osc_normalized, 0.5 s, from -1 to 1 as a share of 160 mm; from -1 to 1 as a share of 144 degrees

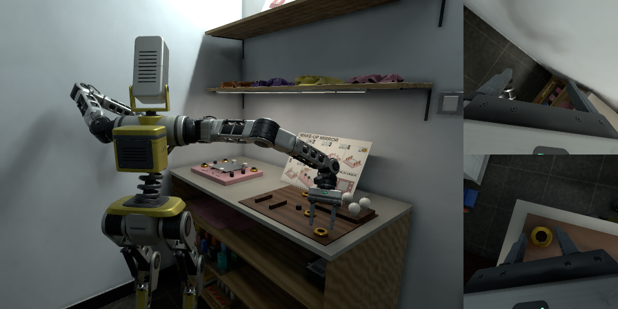R -123 -667 45, -50 16 -85, 30 95 0, 57. L 393 287 168, 12 32 -94, 94 -34 0, 110. Base. Camera -1018 -482 493, 96 14 -22, 14 -99 -1

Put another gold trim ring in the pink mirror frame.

[-0.002, -0.012, -0.112, 0.000, 0.000, 0.000, -0.03, 0.000, 0.000, 0.000, 0.000, 0.000, 0.000, -1.00, 0.000, 0.000, 0.000]
